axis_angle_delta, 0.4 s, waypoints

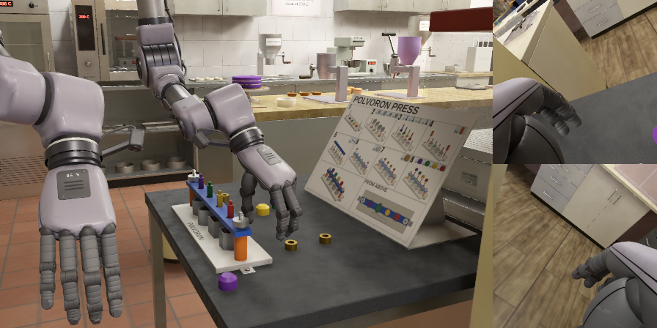R 619 59 123, 0 0 -100, 100 0 0, 96, tips 15 -12 123, 26 105 124, 5 106 125, -16 106 122, -40 102 103. L 443 349 87, 0 1 -100, -91 -42 0, 69, tips 10 -2 123, 24 -86 126, 5 -86 125, -11 -40 66, -27 -38 59. Base. Camera 1144 37 397, -90 35 -25, 37 93 0

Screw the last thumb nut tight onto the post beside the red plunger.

right position: 0.1 0.0 0.0
left position: 1.5 -1.6 0.1; rotation: 0.27 -0.90 0.34 0.3; gripper: 6.2; thumb: 0.7 -0.7 0.1; index: 0.0 0.0 0.0; middle: 0.0 0.1 0.0; ring: 0.0 -0.1 -0.1; little: 0.0 0.0 -0.1
base: 0.0 0.0 0.0
